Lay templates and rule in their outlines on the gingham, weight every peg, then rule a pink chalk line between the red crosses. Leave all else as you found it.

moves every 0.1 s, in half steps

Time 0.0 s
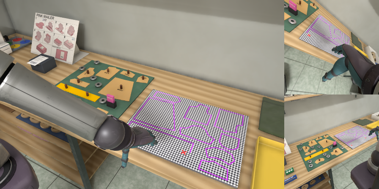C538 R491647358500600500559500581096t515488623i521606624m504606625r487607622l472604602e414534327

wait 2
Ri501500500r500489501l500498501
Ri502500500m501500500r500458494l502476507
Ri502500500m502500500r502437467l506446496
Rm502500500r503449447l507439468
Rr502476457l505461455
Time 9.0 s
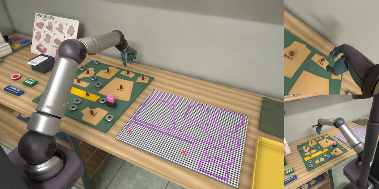C538 R475664536499600499550501587031t515524624i523569625m506570625r490540566l479539559e432593430

R504560522
R504538507
R503518501
hold
hold
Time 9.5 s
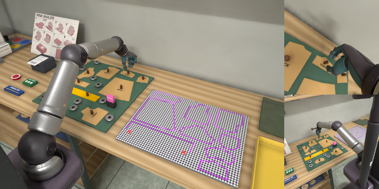C538 R475673539500600500554500584031t515524624i523569625m506570625r490540566l479539559e431599434

hold
hold
R499502498
R500508500
R498520501
R498532501t500504500i500495500m500495500
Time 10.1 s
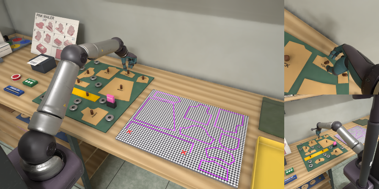C538 R475674540500600500554500584031t515524624i523569625m506570625r490540566l479539559e431599435

R498538501
R500540500i500495500m500495500
R501530497t500503500i500495500m500495500
R501518497t500503500i500495500m500495500
Rt500503500i500495500m500495500
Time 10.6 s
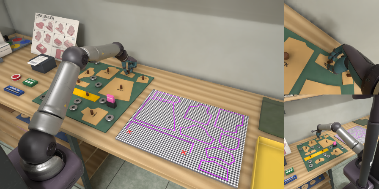C538 R475681540500600500554500584017t515529624i523561626m506561626r490540566l479539559e431602436

Rt500504500i500495500m500495500
Ri500495500m500495500
Rt500504501i500494500m500494500
Rt500504501i500494500m500494500
Rt500501499i500498499m500499499
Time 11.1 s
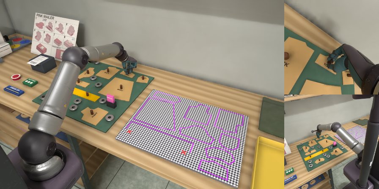C538 R475681540500600500554500584007t515532625i524554626m506554626r490540566l479539559e431602437

Rt500507497i499497498m500498498r500500499
Rt501513495i499495497m500496496r500500497l500500498
R501496497t501515495i498494498m500494497
R501488497i498493498r500500497l501500497
R504474494r500500497
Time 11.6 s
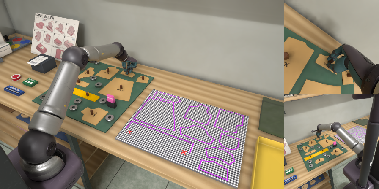C538 R475681540500600500554500584005t515534624i524554626m506555625r490540563l479539557e431602437

R510448479m499493497r500500497l501501497
R522428458r500500497
R539424425501498502500
R556436392t502513496i499493497m500494497r500501497l500500498
R570460367
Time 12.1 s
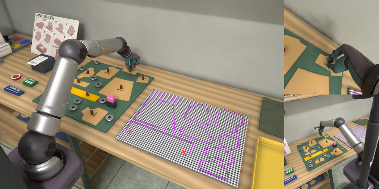C538 R482669528500600500553500585005t515534624i524554625m506554625r490540559l479540553e433591428

R575478351498498501500
R578492343498496501500r499501498l500501499
R581496339
R581498339500496500500
R582498341500496500500r500502499l500501499
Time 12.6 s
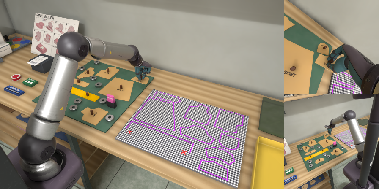C538 R497667498500600500552500586005t515534624i524554625m506554625r490541556l479541552e441576408

R582498341
R582498341500496500500
R581498339
R581498339500496500500
R579498340
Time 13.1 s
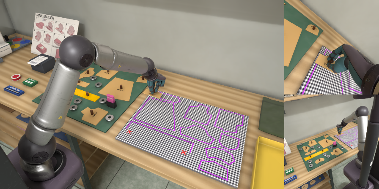C538 R513667467500600500550500587005t515534624i524554625m506554625r490543556l478541551e451571387

R580498342498496501500
R582498341
R582500341500496500500
R582500341
R581500339500496500500
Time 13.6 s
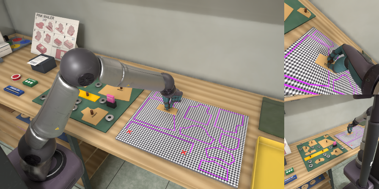C538 R530667435500600500548500588005t515534624i524554625m506554625r490543556l478541551e457571367

R581498339
R579498340500496500500
R580498342
R579498340500496500500
R580498342i498492497m500495498
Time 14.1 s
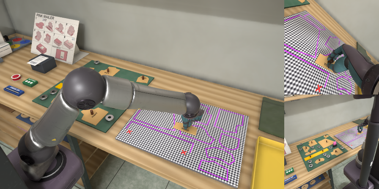C538 R546667404500600500545500589005t515534624i524554625m506554625r490543556l478541551e463576350

R580498342
R580498342500498500500
R576500344500496500500
R570508358
R557516378
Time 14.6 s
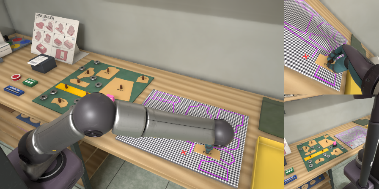C538 R561668374499600500543500590005t515534624i525554625m506554625r490543556l478541551e470585338

R541530412
R524540445
R511540472
R504530489
R501516497
